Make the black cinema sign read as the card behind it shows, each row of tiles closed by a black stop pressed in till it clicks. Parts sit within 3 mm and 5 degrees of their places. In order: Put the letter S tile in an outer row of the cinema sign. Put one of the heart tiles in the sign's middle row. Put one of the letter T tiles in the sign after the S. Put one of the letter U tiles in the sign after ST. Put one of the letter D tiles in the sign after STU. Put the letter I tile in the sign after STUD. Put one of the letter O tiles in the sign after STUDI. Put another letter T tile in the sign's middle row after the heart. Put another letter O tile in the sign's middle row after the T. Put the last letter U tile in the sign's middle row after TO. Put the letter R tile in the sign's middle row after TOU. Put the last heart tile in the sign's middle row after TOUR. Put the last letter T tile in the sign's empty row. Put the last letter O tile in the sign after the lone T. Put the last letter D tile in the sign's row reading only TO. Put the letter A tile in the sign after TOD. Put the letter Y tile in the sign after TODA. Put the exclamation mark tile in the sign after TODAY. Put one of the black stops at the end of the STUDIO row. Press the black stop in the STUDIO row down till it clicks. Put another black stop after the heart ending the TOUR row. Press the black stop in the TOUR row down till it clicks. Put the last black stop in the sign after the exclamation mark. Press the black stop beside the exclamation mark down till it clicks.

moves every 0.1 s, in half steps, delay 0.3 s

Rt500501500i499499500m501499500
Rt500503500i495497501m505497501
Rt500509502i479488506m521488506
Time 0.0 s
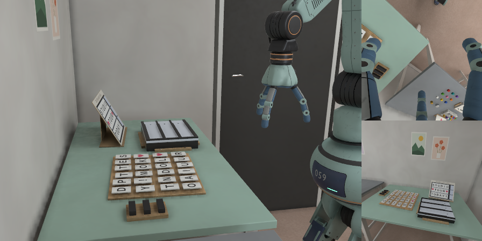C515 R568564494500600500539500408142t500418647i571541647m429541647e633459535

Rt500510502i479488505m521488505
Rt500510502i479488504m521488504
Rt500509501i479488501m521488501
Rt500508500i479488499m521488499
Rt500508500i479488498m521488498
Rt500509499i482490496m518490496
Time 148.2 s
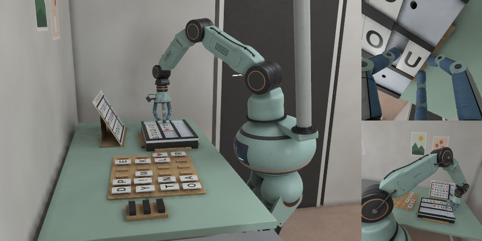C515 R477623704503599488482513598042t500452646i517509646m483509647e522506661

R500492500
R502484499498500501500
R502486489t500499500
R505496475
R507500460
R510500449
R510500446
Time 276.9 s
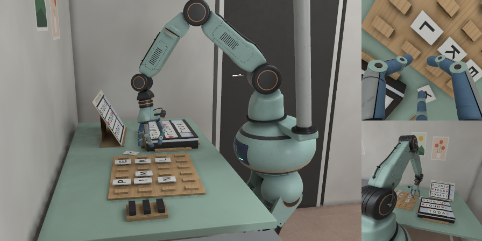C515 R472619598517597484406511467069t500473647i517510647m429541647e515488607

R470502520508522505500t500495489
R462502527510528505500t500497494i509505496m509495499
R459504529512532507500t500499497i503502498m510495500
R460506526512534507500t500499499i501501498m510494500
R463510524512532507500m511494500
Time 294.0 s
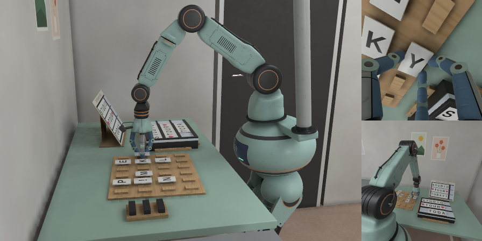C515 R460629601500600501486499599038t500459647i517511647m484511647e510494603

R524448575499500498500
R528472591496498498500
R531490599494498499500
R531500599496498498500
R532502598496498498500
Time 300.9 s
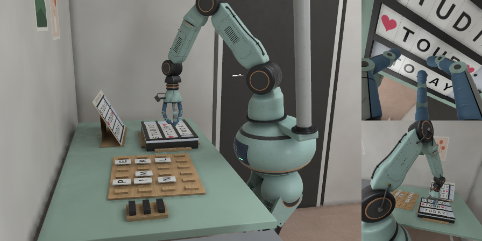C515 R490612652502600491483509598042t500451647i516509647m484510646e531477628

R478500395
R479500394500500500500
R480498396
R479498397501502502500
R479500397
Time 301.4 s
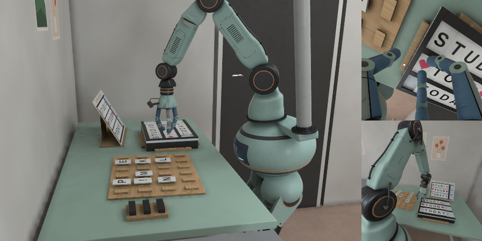C515 R485612626502600493484507598042t500451647i516509647m484510646e530476617

R479500397501500502500
R478500395
R479500394500500500500
R479500397500502500500
R479498397501502502500
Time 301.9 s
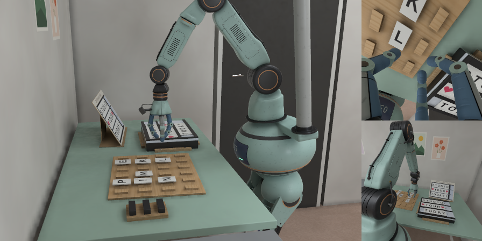C515 R479612595501600496484504599042t500451647i516509647m484510646e528477600

R479500397503500501500
R479500397
R479500397500500500500
R479504397501502502500
R481516400
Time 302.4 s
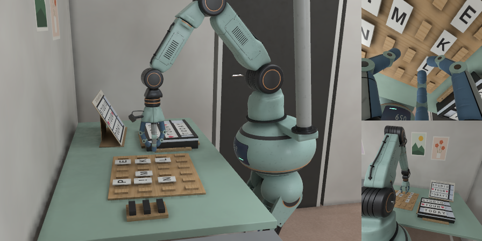C515 R474611570501600498485502599042t500451647i516509647m484510646e526481590

R483540418501500502500
R487560444
R493560471
R497546492
R500524500
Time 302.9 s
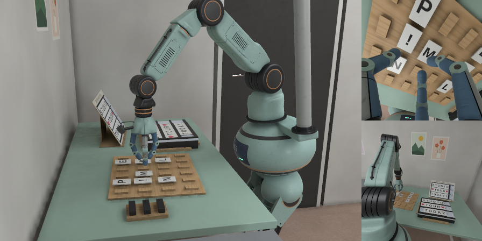C515 R468616544500600500486500599042t500451647i516509647m484510646e521491576

hold
hold
hold
R498512501500502500500
R498524501
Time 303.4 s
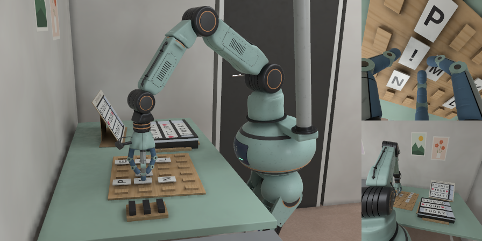C515 R467626540500600500486500599042t500451647i516509647m484510646e517498572

R500526500
R500520500
hold
hold
R500500500
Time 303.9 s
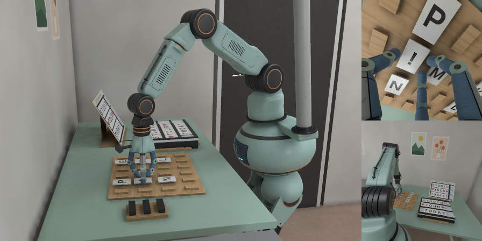C515 R467630540500600500487500599042t500451647i516509647m484510646e515501571

hold
Rt500507500
hold
Rt500507500
Rt500507499
Rt500508499m500499500
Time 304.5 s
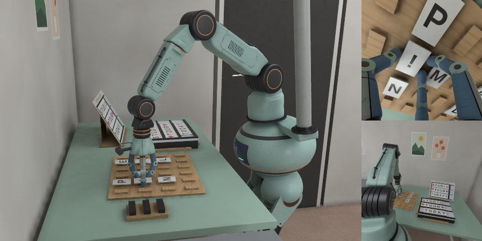C515 R467631540500600500487500599039t500455647i516510647m484510646e515501570

Rt500508498i501499499
Rt500508498i501497499
Rm500498499
Rt500507499i500496499
hold
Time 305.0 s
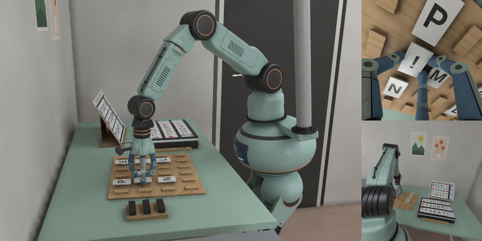C515 R467631540500600500487500599038t500459647i517511647m484512647e515501570

hold
R500482500
R501458502
R503432512
R506420527
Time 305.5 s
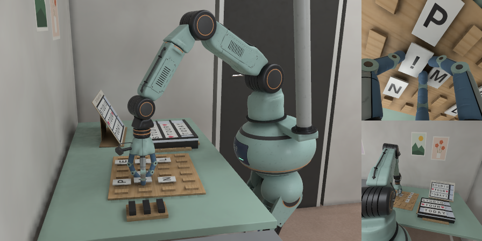C515 R467631540500600500487500599038t500460646i517511646m484512646e515501570

R509432558
R514454588499500498500
R517478603496500498500
R517494608
R517502611499500498500
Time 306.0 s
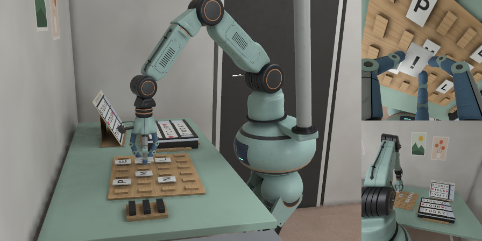C515 R469613549499600500486500599038t500460647i517511646m484512646e522489577

R517502608
R518500610499500498500
R518500610
R518500612499500498500
R518500610
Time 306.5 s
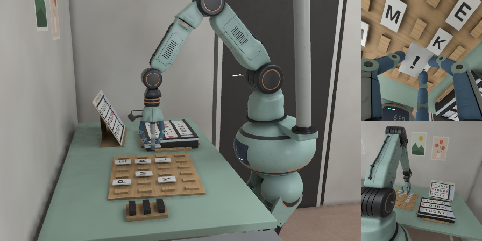C515 R474612578500600497487503599038t500460647i517511646m484512646e526480593

R518500610500500500500
R517500608498498501500
R517502611
R517502611499500498500
R518500610
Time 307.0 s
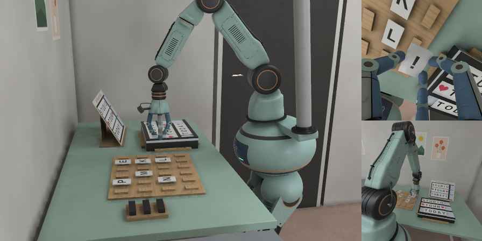C515 R479612611501600494486506599038t500460647i517511646m484512646e528476610

R518500610499500498500
R517500611
R517500611499500498500
R518500610
R517500611500500500500
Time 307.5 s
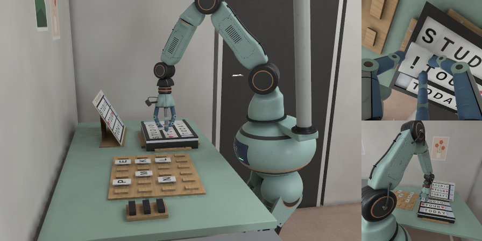C515 R483612638501600491486509599038t500460647i517511646m484512646e529477621

R517500608500500500500
R517500608499500498500
R518500610
R517500611499500498500
R517500611497500499500
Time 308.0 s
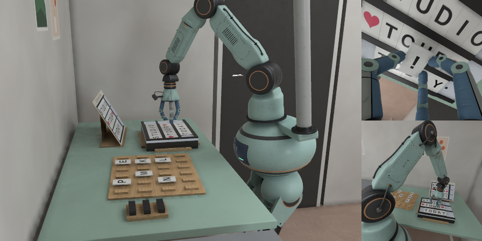C515 R489612671502599489486511598038t500460647i517511646m484512646e530482640

R517504608497500499500
R517514601
R515526590
R508538557
R502540522
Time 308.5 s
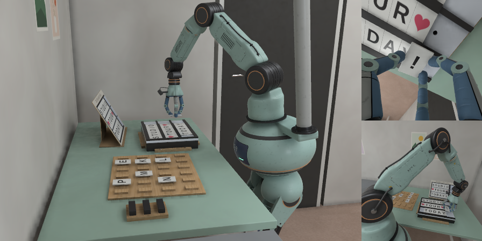C515 R493612698503599486486514598038t500460647i517511646m484512646e531489654

R499526503
hold
hold
hold
R500504500500498500500
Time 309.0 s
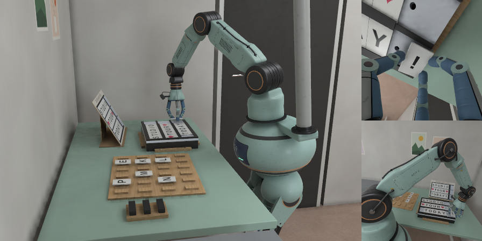C515 R495620708503599487486514598038t500460647i517511646m484512646e530498663

R500508500
R500510500
R500510500501498502500
hold
R501502502
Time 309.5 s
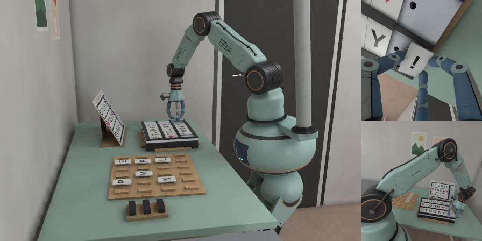C515 R495621708503599487485513598038t500460647i517511646m484512646e530499664

hold
R500500500
Rt500494500i499497500m499496500
Rt500492500i500496500m500496500
Rt500492500i500495500m500496500
Rt500492500i499498500m500497500
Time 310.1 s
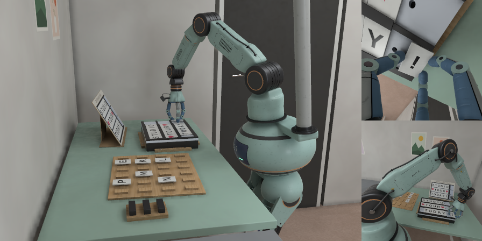C515 R495623708502599487484513598038t500460647i517511646m484512646e530499664

Rt500497500i499501500m500500501
Rt500501500
Rt500503500i500502500
Rm500501500
hold
hold
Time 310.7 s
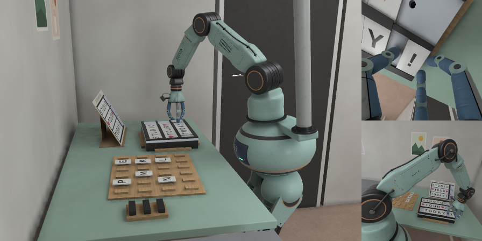C515 R495623708502599487484513598042t500450647i516509647m483509647e530499664

R498492501499498498500
R499484498499496498500
R501488487
R505496475
R507500460
R508500450
R510500446
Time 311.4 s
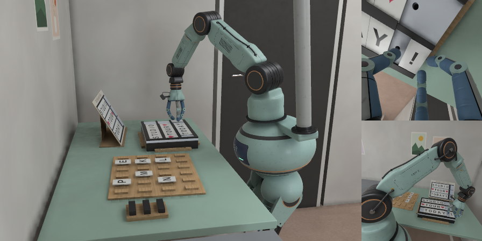C515 R495620707503599487483513598042t500451647i517510647m483509647e530498663

R509500451
R506502465
R503500479
R503500486
R502500489
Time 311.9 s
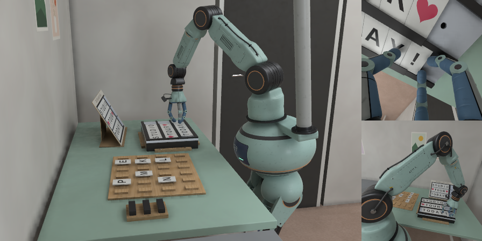C515 R497620694503599487483513598042t500451647i517510647m483510647e530492656

R502500492
R501500497
hold
hold
Rt500505501i502501500m498501500
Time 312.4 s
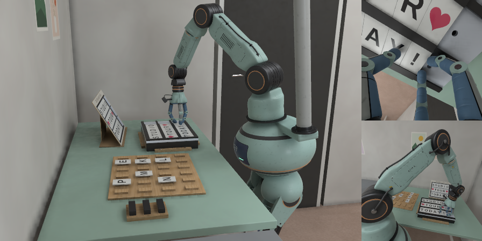C515 R498620690503599487483513598042t500451647i517510647m483510647e530490654

hold
Rt500505501
Rt500506500i502501500m498501500
Rt500506500i502501500
Rt500506500i502501500m498501500
Rt500506500i502501500
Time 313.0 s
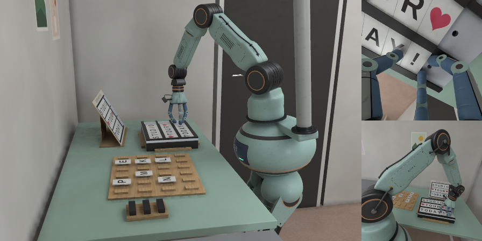C515 R498620690503599487483513598041t500456648i518511647m482510647e530490654

Rt500506500i503501500m498501500
Rt500506500i503501500m498501500
Rt500506499i502501500m498501500
Rt500506499m498501500
Rm498501500
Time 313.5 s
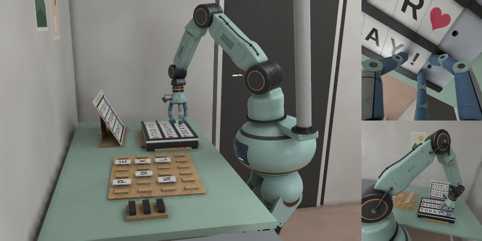C515 R498620690503599487483513598038t500467648i521512647m480512647e530490654

R500498500
R501482497
R500464488
R498460456
R495466427500498500500
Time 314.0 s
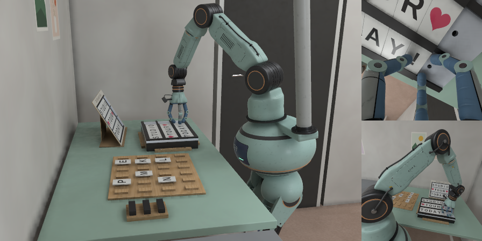C515 R498620690503599487483513598036t500473647i523513646m478513647e530490654

R494480428500486500500
R496492438501474502500
R495500427501472502500
R494500402501474502500
R492500388501474502500
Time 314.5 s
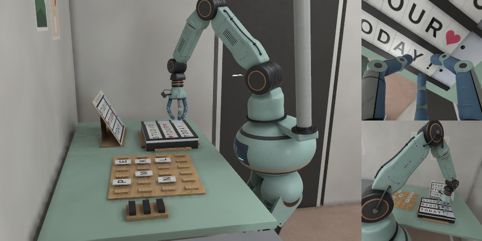C515 R497612677504599488476513596037t500473647i523513647m477513647e533481643

R493500386499474503500
R493500390499476503500
R495500389498476501500
R494500387498474501500
R492500388499474503500
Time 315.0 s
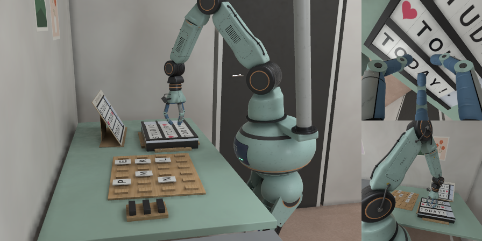C515 R495612652504599491454510588037t500473647i523513647m477513647e533476630

R492500388499474503500
R492500388499476503500
R492500388499476503500
R492500388498476501500
R493500386498474501500
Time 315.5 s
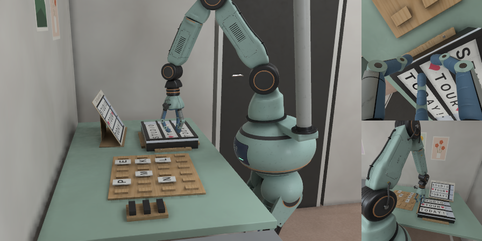C515 R494612622505600493434509575037t500473647i523513647m477513647e533473615

R492500388499474503500
R491500387499476503500
R491500387498476501500
R491498387498474501500
R491498387499474503500
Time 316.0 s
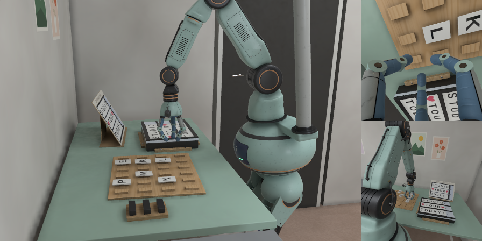C515 R492612592504600495418506558037t500473647i523513647m477513647e533473601

R492500388499476503500
R492500388501476502500
R492500388501476502500
R493500386498474501500
R492500388498474501500
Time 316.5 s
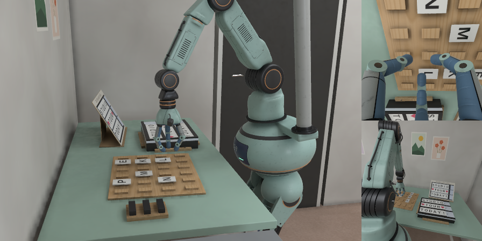C515 R489612559503600497406504535037t500473647i523513647m477513647e532478583

R492500388499474503500
R492500388499476503500
R492500388499476503500
R492498388499474503500
R493498393499474503500
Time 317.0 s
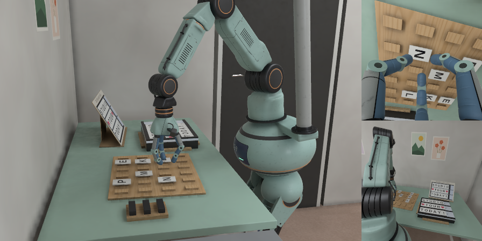C515 R488612531503600499401503514037t500473647i523513647m477513647e531484571

R495502415499472503500
R496506438499474503500
R496520436498484501500
R494536428500494500500
R496546450
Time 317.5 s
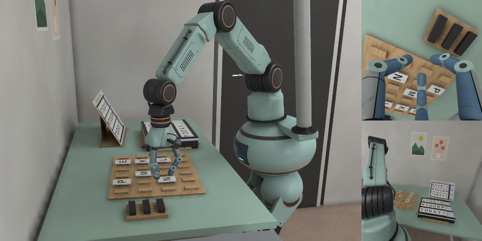C515 R486612502500600500401501487037t500473647i523513647m477513647e530497555

R499544479
R501526497
hold
R501500502498500501500
R500500500
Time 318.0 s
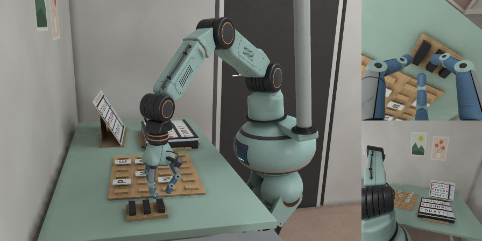C515 R485621490501600501402501482037t500473647i523513647m477513647e528508547

hold
R497500499
R489500498
R479502497
R463504495500502500500
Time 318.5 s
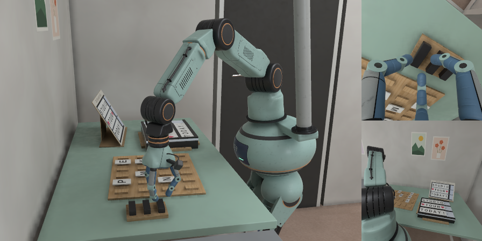C515 R485622490500600500402500482037t500473647i523513647m477513647e528508547

R455502493
R461502494
R471502495
R484502498
R494500499
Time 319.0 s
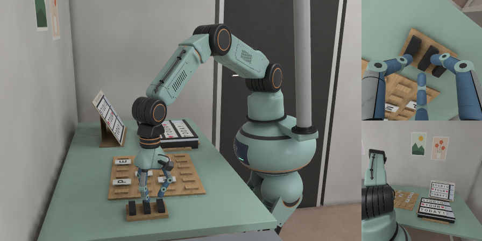C515 R478622489500600500401500483037t500473647i523513647m477513647e525513546

hold
hold
R510500501
R524500504
R537500505
R542498506
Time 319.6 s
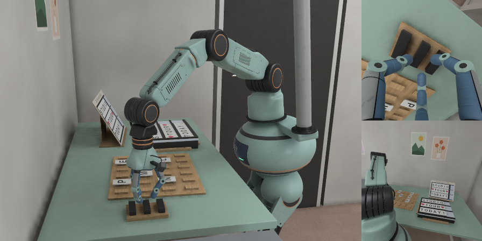C515 R474622488500600500401500483037t500473647i523513647m477513647e524516546

R539498506
R528498506
R514500503500500500500
R504500500
hold
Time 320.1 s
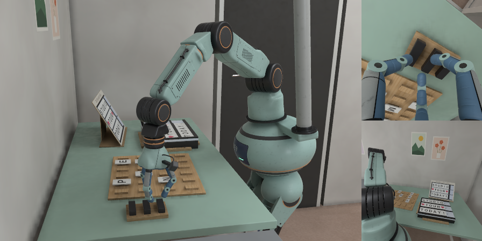C515 R483622489500600500401500483037t500473647i523513647m477513647e528509547

hold
R484504498
R469510496
R458512494
R455514493
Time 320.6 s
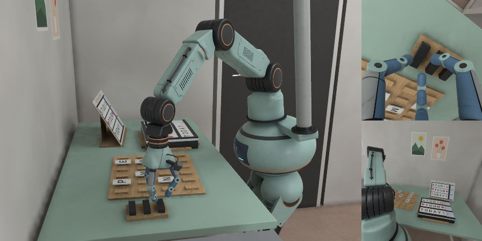C515 R483622490500600500402500483037t500473647i523513647m477513647e528509547

R467520493
R481524496
R492524498
R497520499
R500512500
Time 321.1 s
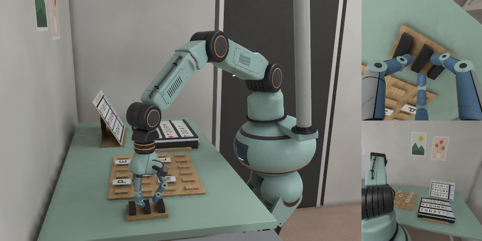C515 R474627488500600500401500483037t500473647i523513647m477513647e523519545

hold
R500500500
hold
Rt500504502i497498501m503498501
hold
Rt500504501
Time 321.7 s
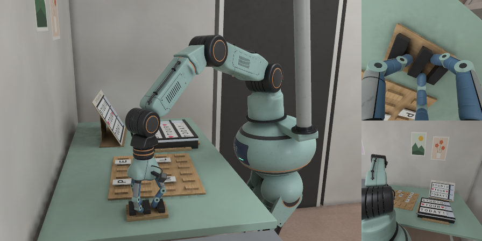C515 R474630488500600500401500483037t500473647i523513647m477513647e523521545

Rt500507499i496498499m505498499
Rt500508499i495497499m505497499
Rm505497499
Rt500509498m505496499
Rt500511496i496496499m505494498
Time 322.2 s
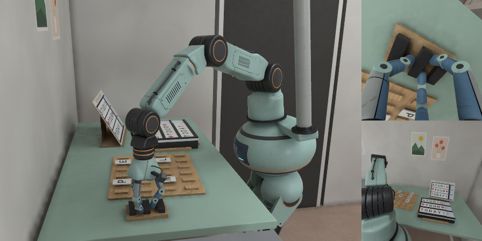C515 R474630488500600500401500483028t500479648i519512647m481512648e523521545

Rt500513494i496495498m505493497
Ri496493498m505492497
Rt500513494i495492497m504491497
hold
hold
R500482500
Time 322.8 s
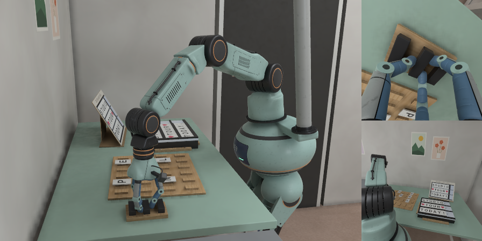C515 R474630488500600500401500483026t500481648i518512648m482512648e523521545

R498460501
R499432510
R501418523
R498426552
R496448574502504499500
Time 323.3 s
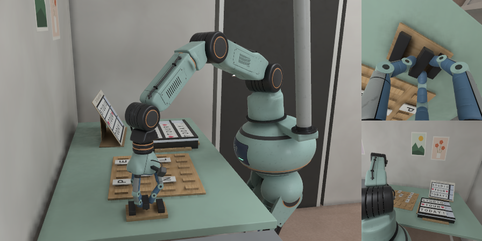C515 R474622489499600500401499483025t500481648i518512648m482512648e524515547

R496472572502516499500
R497490562502528499500
R496500574502530499500
R493500595500526500500
R493500607500526500500
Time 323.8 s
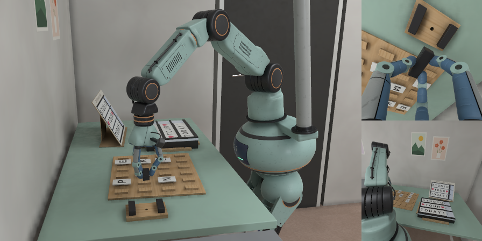C515 R473610503499600500400499491025t500481648i518512648m482512648e525501556

R493500611502526499500
R492500610502524499500
R492500610500524500500
R494500609500524500500
R495500610502524499500
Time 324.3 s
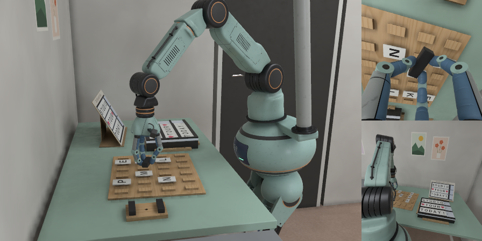C515 R471610530500600500401500516025t500481648i518512648m482512648e525491569

R495502610502524499500
R493500607502526499500
R492500610502526499500
R491500611500524500500
R493502611500524500500
